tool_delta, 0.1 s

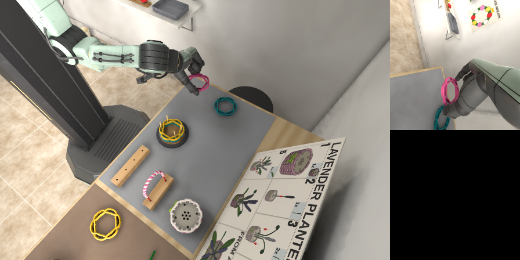R -9 601 561, 48 87 -2, 6 -2 100, 55, tips 19 5 149, 20 106 150, 8 52 83, -13 49 73. Camera 700, -2 86 51, 100 2 0

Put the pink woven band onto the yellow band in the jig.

R503471475505501510498t500501500i500498500m500500501r500500502
